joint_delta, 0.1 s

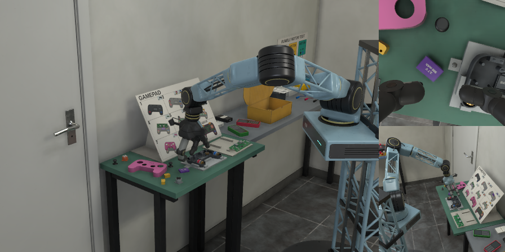R joints -49 66 -70 115 76 56 60, 672 -39 864, 8 -9 -99, -49 -87 4, 41, tips 0 -33 158, 30 124 157, 0 31 160, -30 125 157. Torso joints 505. Camera 719 1862 1683, -3 -94 -34, -100 3 1

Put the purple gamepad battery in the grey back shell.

R481528482483491516699501t500499501i500500500m500499500r500500500
